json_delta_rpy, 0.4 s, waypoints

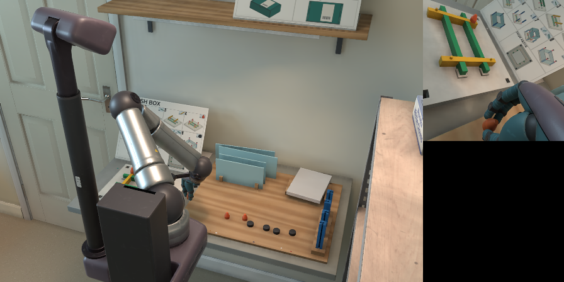R 468 105 78, 0 1 -100, 76 65 1, 13, tips 14 33 124, 24 61 125, 6 62 125, -10 42 57, -22 41 51. Base. Camera -816 -474 1202, 80 30 -53, 35 -94 -1

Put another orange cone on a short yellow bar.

{"arm": {"position": {"x": -5.8, "y": 142.8, "z": 8.4}, "rotation": {"roll": 1.5, "pitch": 0.1, "yaw": 25.5}, "grip": 0.00, "thumb": {"thumb_x": 0.9, "thumb_y": 8.5, "thumb_z": -2.2}, "index": {"index_x": -0.9, "index_y": -5.0, "index_z": -2.0}, "middle": {"middle_x": -0.1, "middle_y": -4.4, "middle_z": -2.1}, "ring": {"ring_x": -0.3, "ring_y": 0.0, "ring_z": 0.1}, "little": {"little_x": 0.2, "little_y": 0.6, "little_z": -0.7}}}
